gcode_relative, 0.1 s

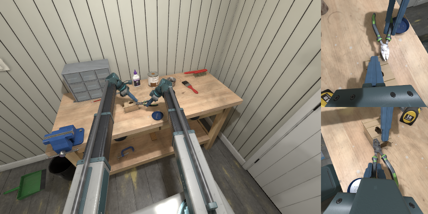R 769 -182 953, 31 46 -83, 85 -52 2, 14. L 848 -106 952, -13 -53 -84, -97 24 -1, 0. Camera 40 -28 1619, 69 -24 -68, -33 -94 0

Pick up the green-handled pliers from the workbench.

T1 G91 G1 X0.1 Y1.3 Z0.2 A0.0 B0.0 C0.0 S1.2
